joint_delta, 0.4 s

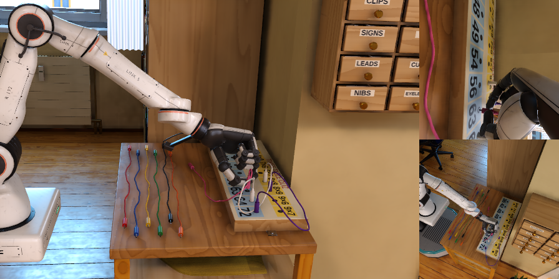R joints -6 13 116 -117 12 59, 730 -6 838, 44 -57 -69, 79 61 1, 0, tips 25 54 154, 28 79 157, 9 64 89, -15 61 79, -31 59 72. Torso joints 332. Base. Camera 454 -1250 1438, 12 93 -35, 99 -11 5

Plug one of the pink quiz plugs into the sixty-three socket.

R500502503488501512500t503514493i501486492m500500500r500500499l501500500 B500500500
